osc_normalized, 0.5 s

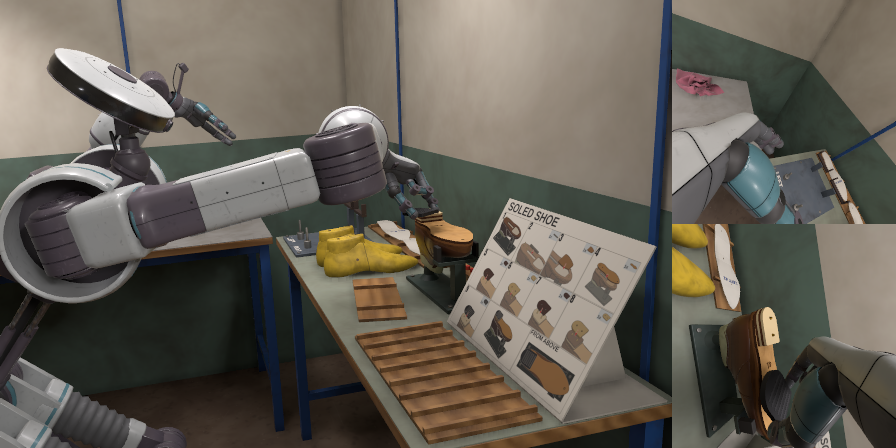R 803 72 226, 33 -57 -75, 86 51 -1, 35, tips 21 20 153, 22 95 155, 9 56 78. L 358 664 395, 77 -28 -58, -11 -94 31, 119, tips 21 14 152, 30 -130 154, 6 -130 154. Base. Camera 383 -1265 531, 15 96 -23, 98 -17 -6

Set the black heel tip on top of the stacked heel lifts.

[0.215, 0.493, 0.052, 0.003, 0.001, -0.536, 0.67, 0.000, 0.000, 0.000, 0.000, 0.000, 0.000, 0.000, 0.000, 0.000, 0.000, 0.000, 0.000, 0.000, 0.000, 0.000, -1.00, 0.000, 0.000, 0.000, 0.000, 0.000, 0.000, 0.000, 0.000, 0.000, 0.000, 0.000, 0.000]
